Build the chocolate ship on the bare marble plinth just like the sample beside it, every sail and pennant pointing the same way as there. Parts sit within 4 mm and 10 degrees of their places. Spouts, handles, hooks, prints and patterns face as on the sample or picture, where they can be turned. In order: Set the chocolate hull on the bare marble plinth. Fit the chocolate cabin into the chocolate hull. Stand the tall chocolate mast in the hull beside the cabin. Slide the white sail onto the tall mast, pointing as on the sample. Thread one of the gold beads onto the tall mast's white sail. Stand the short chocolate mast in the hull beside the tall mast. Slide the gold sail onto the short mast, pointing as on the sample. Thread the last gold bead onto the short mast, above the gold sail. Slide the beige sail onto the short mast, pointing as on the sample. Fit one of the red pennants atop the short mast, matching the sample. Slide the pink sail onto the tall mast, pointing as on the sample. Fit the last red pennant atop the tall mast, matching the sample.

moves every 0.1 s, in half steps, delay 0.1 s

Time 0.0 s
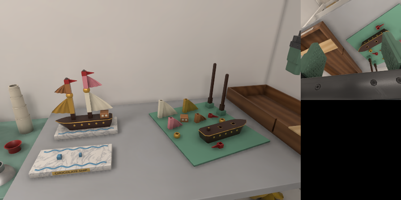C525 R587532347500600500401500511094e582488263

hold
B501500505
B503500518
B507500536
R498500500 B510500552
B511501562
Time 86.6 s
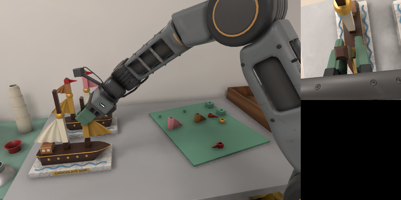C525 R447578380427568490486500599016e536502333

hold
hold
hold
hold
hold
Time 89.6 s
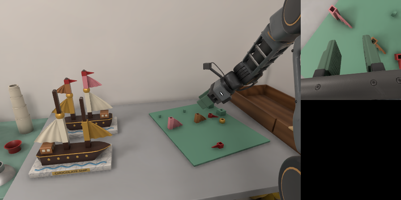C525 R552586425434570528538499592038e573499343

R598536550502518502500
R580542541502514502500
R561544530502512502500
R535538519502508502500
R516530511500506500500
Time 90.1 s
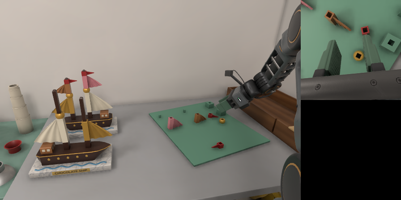C525 R574596436437568537550500587038e584509353

R506516504
hold
hold
hold
R498508500500502500500
R498516500500504500500
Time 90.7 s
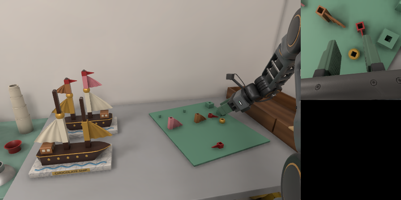C525 R575599437437568538552500586038e585511355

R498530500500506500500
R500538500500506502500
R500538500500504502500
R500532500500502500500
R500520500
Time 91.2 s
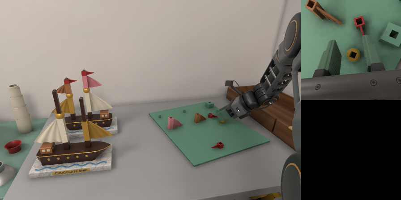C525 R575607437439568540555500583038e586514358

R500510500500500500483
hold
R500502500
hold
hold
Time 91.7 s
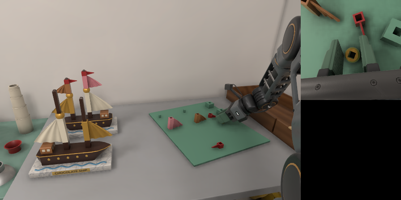C525 R575610437439568541555500583025e586516359

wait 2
R500494500
R498484500
R492466496500496498500
R480452491500492496500
R463442482498486494500
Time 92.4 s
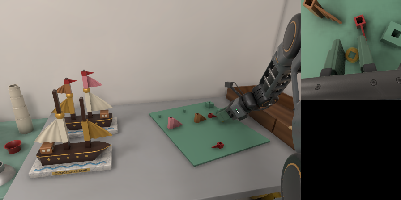C525 R574606436439568540555500584024e586514357

R445438476498482492500
R427442469498478490500
R415450463496474490500
R410456460496472492500
R408458458498472492500
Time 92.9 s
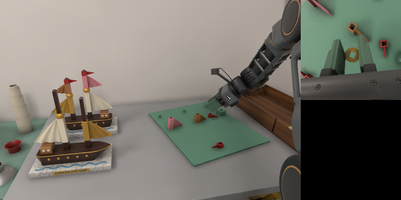C525 R558591429438574528539498592024e576503348

R408458458498472494500
R408458458496472494500
R408460458496470496500
R406458458498470498500
R408458460498472500500
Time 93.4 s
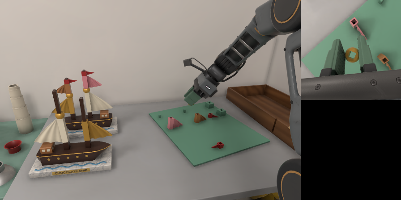C525 R532579419438578509512498599024e566498340

R408458460496472500500
R408458458496472500500
R408458458498472502500
R410458458498472504500
R408458460496472504500
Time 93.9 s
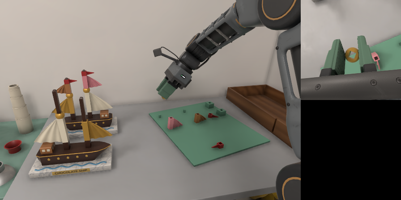C525 R507568408439579491486501599024e558496336

R408458460496472506500
R408458458498472506500
R408458458498472508500
R408458458496472510500
R408466458496472510500
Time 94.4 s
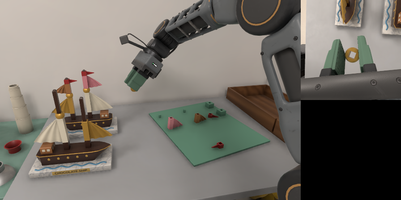C525 R481556397440575472460502592024e549499337

R410474456498474510500
R420486459498478510500
R435498463496484508500
R455506474498490506500
R473510483498494504500
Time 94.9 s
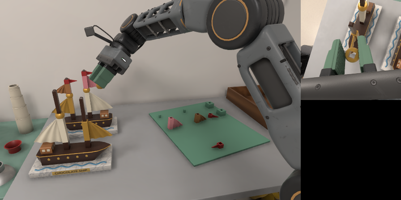C525 R458551386443570457441501580024e538505340

R488508492
R498504500500500502500
hold
hold
R500500500
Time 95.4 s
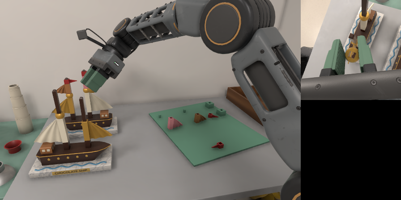C525 R454552384442568455438500579024e536506341

hold
R496500498
R490500492
R481500485
R471500477498502500500
R471504477
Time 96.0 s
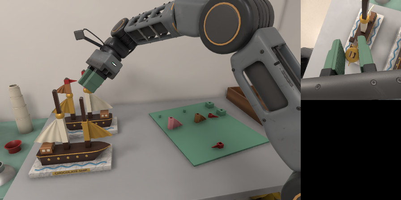C525 R452553382442568455439500579024e535506340

R479508483498502500500
R486510491
R494514496
R500524500
R502536500
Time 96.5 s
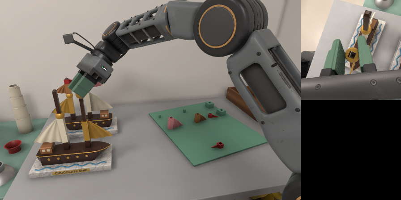C525 R447555378442568455440501580024e533507339

R500550502
R500562500
R500560500
R500550500
R500536500
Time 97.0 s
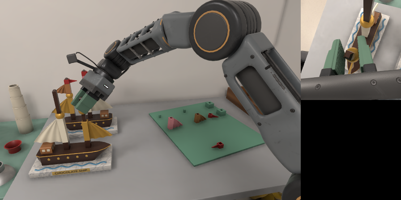C525 R447569378442567455440501580024e531509341

R500518500
R500506500500500500515
hold
hold
R502500500
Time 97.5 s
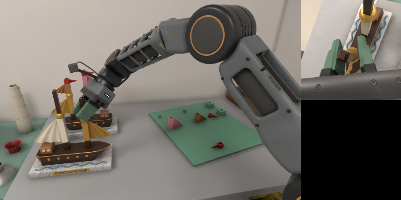C525 R447574378442568455439501580024e530511342

hold
hold
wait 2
R504494504
R512486508
R523476517
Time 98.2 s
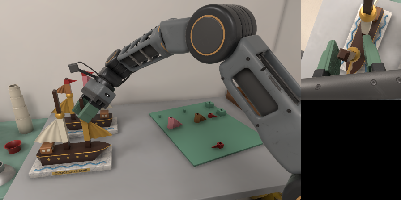C525 R447573378442568455439501580039e530511342

R535466525500502500492
R550462538
R568468547500504500500
R586482556500506500500
R598498558500506500500
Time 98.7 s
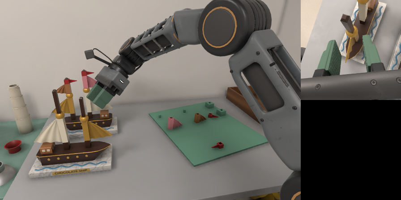C525 R459565387441567456441501581034e537507343

R602514560500508502500
R606524560500508502500
R606528560500508500500
R606530558500508500500
R606532558500508500500
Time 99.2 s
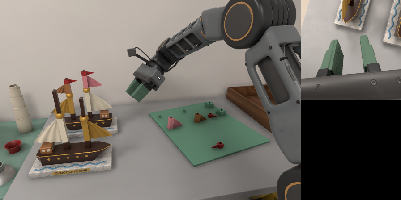C525 R484568401437567460447500585031e549506348

R606530558500508500500
R606530560500508502500
R606530560500508502500
R608530560500508500500
R606530558498506500500
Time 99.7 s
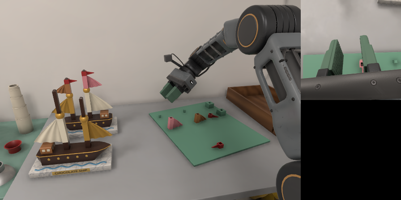C525 R517577418433565466454500589031e560512358

R602536556498506502500
R596542554500508502500
R578548543500508502500
R559550532500506500500
R533542521500504500500
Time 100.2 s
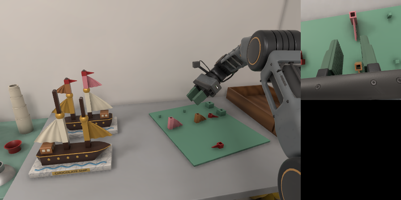C525 R542586431430564469460500592031e573525368

R516530511
R506516502
hold
R498500500
hold
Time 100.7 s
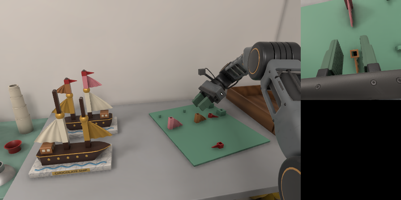C525 R549594435429564471462500593031e575531371

hold
hold
R500508500
R500518500
R500530498
R500538498498502500500
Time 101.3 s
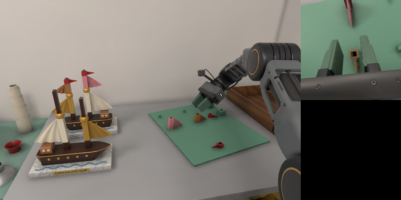C525 R549596435429564471462500592031e575532372

R500538500
R500534500
R500520500
R500510500500500500482
hold
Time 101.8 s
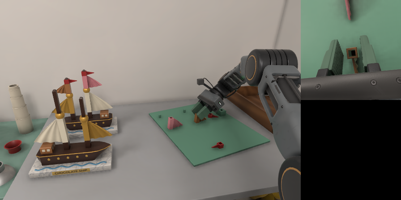C525 R549605435428563471463501593031e575536374

R500502500
hold
hold
R500500500
hold
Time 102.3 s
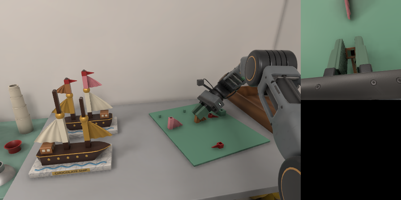C525 R549606435428563471463501593016e575536374

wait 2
R500494500
R500486500
R496470498
R490454494
R477436485500502500500
R461426474502504498500
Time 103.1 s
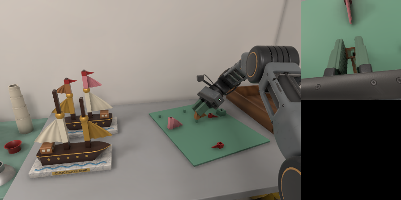C525 R548599434428563471463501593016e575532372

R440426460502506498500
R424430447500506498500
R414436442500506498500
R410440440500506498500
R408442438500506498500
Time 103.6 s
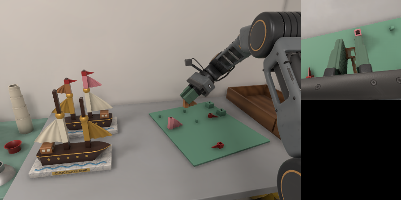C525 R530580423428565476468500595016e567512358

R408444438500508498500
R408444438500508500500
R408442438500506500500
R410442438500506500500
R410444438500508498500
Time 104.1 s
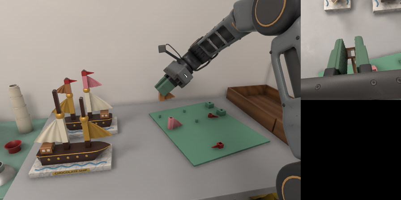C525 R505565407428567481474500597016e559498340

R408444438500508498500
R408444438502506500500
R406450440500506500500
R408458444500508500500
R414474452500506500500
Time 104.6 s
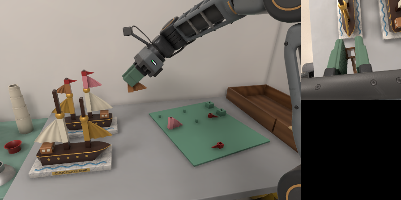C525 R482551392428568486480500598016e554493326

R427490463500504500500
R447504480500504500500
R468510489
R486506495
R496502500
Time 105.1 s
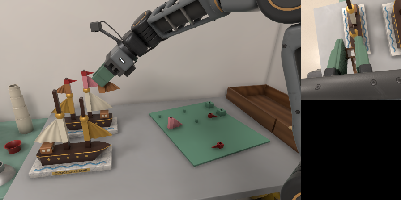C525 R461548382428568489485500599016e550493323

hold
hold
R492502500
R480502497
R464502495
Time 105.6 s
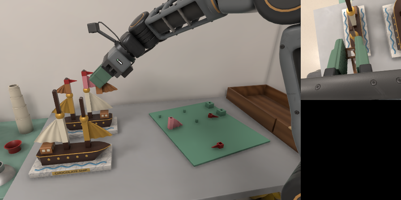C525 R460548382428568489485500599016e549493324

R454502492500500502500
R452504492
R458504492
R472506497
R486510499
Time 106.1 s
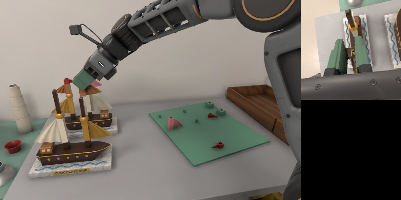C525 R448549380427568489485500599016e543496326

R496520500
R500528498
R500542500500502500500
R500552500
R500554500
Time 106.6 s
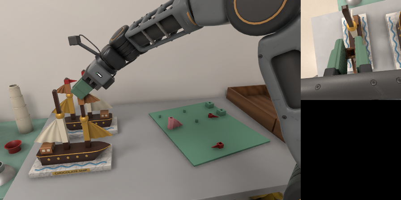C525 R447557380427568490486500599016e541497328

R502544500
R502528502
R502514500500500500514
hold
R500500500
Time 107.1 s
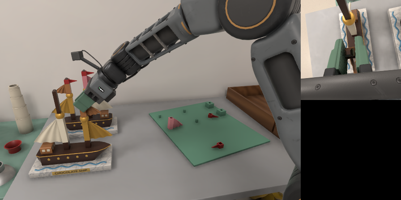C525 R447566380427567490486500599016e539499330

hold
hold
hold
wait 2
R506494502
R514488503
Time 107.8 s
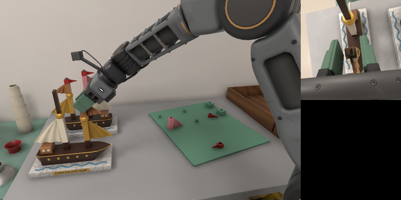C525 R447566380427567490486500599030e539499330

R526476503
R540468508500498500507
R559466516500498498500
R573470525500498496500
R587482536502496496500
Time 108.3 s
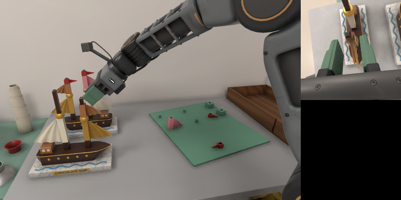C525 R456559382427568489485500599030e545495327

R596500548502494494500
R598518558502494494500
R598530562502494492500
R598536562502494492500
R597536564502494492500
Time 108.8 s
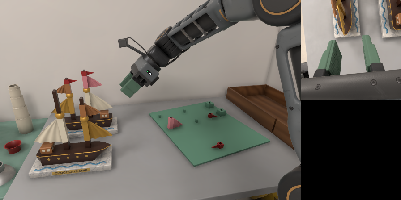C525 R482560395431571487481499598037e553494330

R597536564502494492500
R597536564502494492500
R597536564502494494500
R597538564502492494500
R597536564502492492500
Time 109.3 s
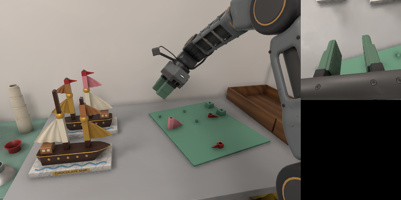C525 R509570411436576485475498597037e558500342

R598536562502494492500
R598536562502494492500
R597536564500494494500
R595536564500494494500
R596538562502494492500
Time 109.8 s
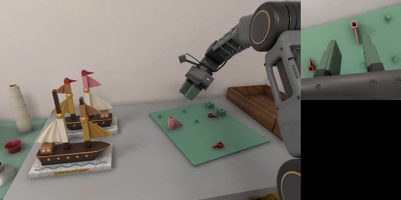C525 R536579428442580482469499595037e566511357

R592542560502494492500
R586548556502494494500
R572554547502494494500
R553552534
R529542521500498498500
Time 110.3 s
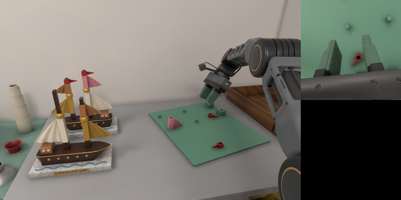C525 R561592443448583479463500593037e576531371

R514530511500498498500
R504516504
hold
R500500500
hold
R500502500
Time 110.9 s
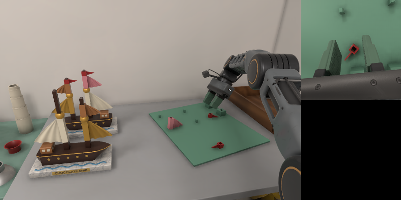C525 R565599446450584479462501592037e578539374

R500508500
R498516500500502498500
R498530500502504498500
R498538498502504500500
R500540498500504500500
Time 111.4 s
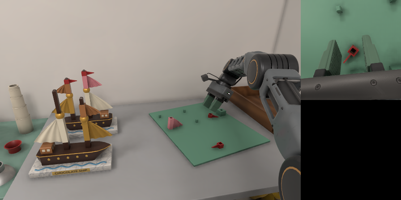C525 R565604446450584480463500593037e578539375

R500534500
R500520500
R500508500500500500483
R500504500
hold
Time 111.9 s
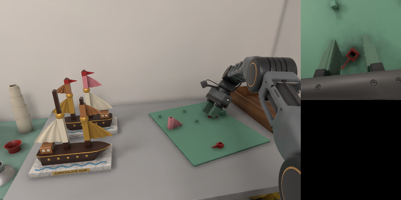C525 R565610445450584481465500594037e578541375

hold
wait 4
R500500500500500500497
hold
hold
R500494500
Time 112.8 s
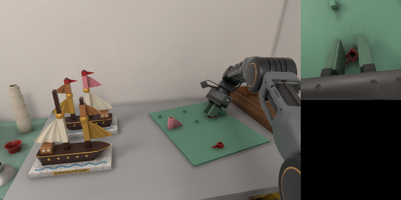C525 R565610446450584481465500594023e578541375

R500484500502498500500
R496468498506492500500
R490456494510486498500
R479450485518476499500
R467448479526468497500
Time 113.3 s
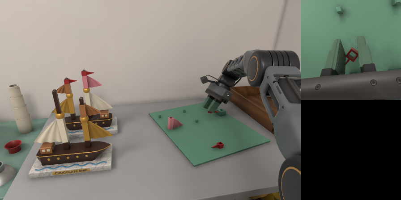C525 R563603445452586482457495590023e577536374

R455452472530460497500
R447460468532454495500
R445468466532452493500
R443470464530452493500
R442472462528452493500
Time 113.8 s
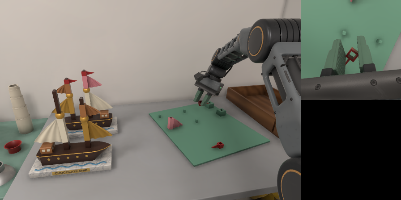C525 R550591437462592490425475561023e569517363

R441472464528452491500
R441472464526450491500
R442472462524450489500
R442474462524450489500
R442472462524450489500
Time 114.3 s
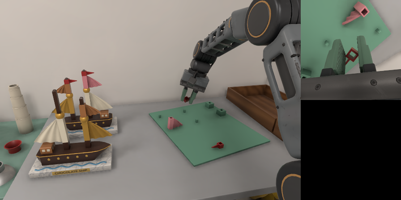C525 R534584427473596499404473513023e561505350

R443472464521450487500
R443472464519450485500
R441474464519448485500
R442472462519448485500
R442472462517448483500
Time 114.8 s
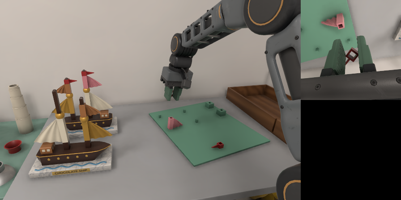C525 R517576417485599508408489461023e554498339

R441472464517448483500
R441472464515450483500
R444472462513450481500
R442472462511448478500
R441472464511448478500
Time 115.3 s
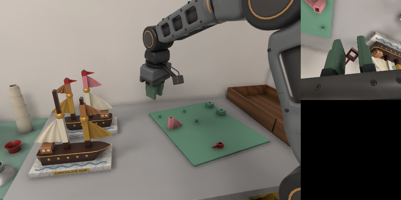C525 R501569407497598517438511422023e549496331

R443472464509450476500
R443472464509450476500
R441472464507448474500
R442472462505450474500
R441472464505450474500
